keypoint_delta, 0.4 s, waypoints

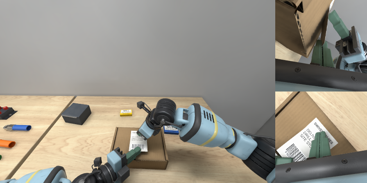R 11 453 325, -40 89 24, 52 1 86, 0. L -1 448 237, 72 19 67, 1 -96 27, 0. Base. Camera 550, 0 56 83, 100 0 0

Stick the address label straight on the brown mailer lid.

R501501499497499498502499506 L500499500500496501500504499 B500500500
